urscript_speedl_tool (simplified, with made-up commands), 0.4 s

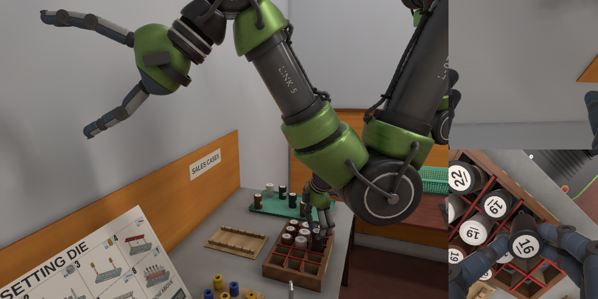R 250 497 788, 1 100 -2, 32 -3 -95, 27, tips 0 -22 145, 12 23 146, -12 23 146. L -198 4 408, -99 13 -3, 13 99 0, 126, tips 0 75 145, 12 -74 147, -12 -74 147. Base. Camera 604, -2 28 96, 100 6 0

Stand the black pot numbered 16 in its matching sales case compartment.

right: speedl(in_tool([0.000, -0.001, 0.063, 0.00, 0.00, 0.00]), a=5)
right: rq_move(230)
right: set_thumb([0.000, -0.028, 0.011])
right: set_index([0.000, 0.022, 0.007])
right: set_middle([0.000, 0.022, 0.007])
left: speedl(in_tool([0.000, 0.000, 0.000, 0.00, 0.00, 0.00]), a=5)
left: rq_move(0)
left: set_thumb([0.000, 0.000, 0.000])
left: set_index([0.000, 0.000, 0.000])
left: set_middle([0.000, 0.000, 0.000])
set_base([0.000, 0.000, 0.000])
